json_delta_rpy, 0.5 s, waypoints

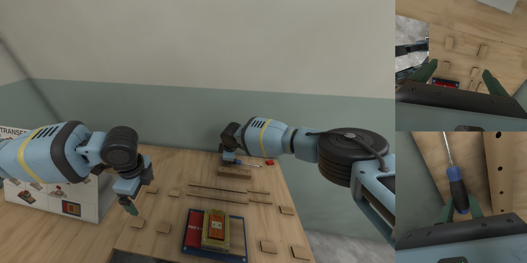R 649 -146 21, 23 -7 -97, -95 22 -24, 33. L 415 175 132, 0 0 -100, 99 -15 0, 106. Head 0 38. Camera 182 0 564, 79 0 -62, 0 -100 0

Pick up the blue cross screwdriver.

{"right": {"position": {"x": -0.7, "y": 0.6, "z": 23.4}, "rotation": {"roll": 0.2, "pitch": -0.2, "yaw": -0.7}, "grip": 0.00}, "left": {"position": {"x": 0.0, "y": -0.2, "z": 0.0}}}
